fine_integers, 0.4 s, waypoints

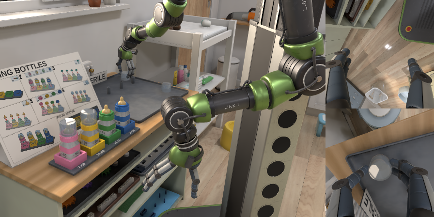R 322 -775 36, 0 0 -100, -63 78 0, 47, tips 0 -33 146, 12 30 147, -12 32 146. L 258 219 23, 30 0 -95, -95 0 -30, 126, tips 0 75 145, 12 -74 147, -12 -74 147. Base. Camera 429 911 592, -18 -89 -41, -98 17 5
32192,-77467,3571,10494,-29578,29,4666,0,-3280,14593,1152,3023,14666,-1152,3171,14636,25758,21855,2331,-20526,20595,-3211,12610,0,7517,14543,1152,-7406,14654,-1151,-7406,14654,0,0,0

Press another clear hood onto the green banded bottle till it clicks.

32192,-77467,4171,10511,-29610,-112,2516,0,-384,13546,1151,884,14060,-1152,935,14032,25789,21885,2321,-20525,20594,-3227,12610,0,7519,14542,1152,-7410,14652,-1151,-7410,14652,27,-12,-1
